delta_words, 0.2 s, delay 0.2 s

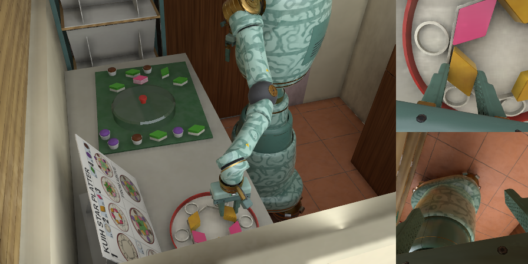R 180 1041 1731, -1 100 -1, 56 1 83, 110. L 95 992 732, 0 100 0, -97 0 -23, 35. Base. Camera 1034, 0 67 74, 100 0 0

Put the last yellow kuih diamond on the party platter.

R right 0 L right 2 down 12 away 2 tipaway 0 close 4
